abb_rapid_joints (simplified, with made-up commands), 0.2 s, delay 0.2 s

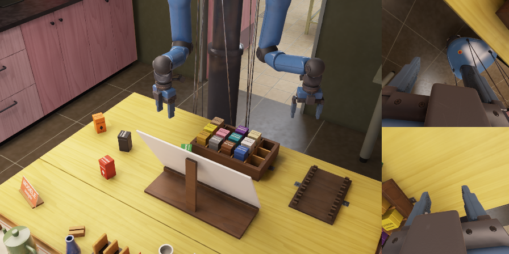R joints 9 -18 126 1 -109 32, 314 -251 123, 0 1 -100, -65 -76 -1, 62. L joints 30 -15 125 0 -110 -30, 300 340 127, 0 0 -100, 0 -100 0, 94. Torso joints 824. Base. Camera 1692 -43 1074, -80 -6 -60, -7 100 0
T_ROB_R: MoveAbsJ [9.4,-17.9,126.3,0.8,-108.5,31.7], v10, fine, tool0;
T_ROB_R: g_MoveTo 62.1;
T_ROB_L: MoveAbsJ [29.5,-15.1,124.9,0.0,-109.6,-29.6], v10, fine, tool0;
T_ROB_L: g_MoveTo 94.0;
Set_torso [823.9];
Set_base [0.0,0.0,0.0];

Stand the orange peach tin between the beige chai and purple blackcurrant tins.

T_ROB_R: MoveAbsJ [30.0,-12.6,121.9,0.2,-109.5,16.0], v500, fine, tool0;
T_ROB_L: MoveAbsJ [29.4,-15.1,124.9,0.0,-109.7,-29.6], v10, fine, tool0;
Set_base [-0.1,-0.2,0.0];
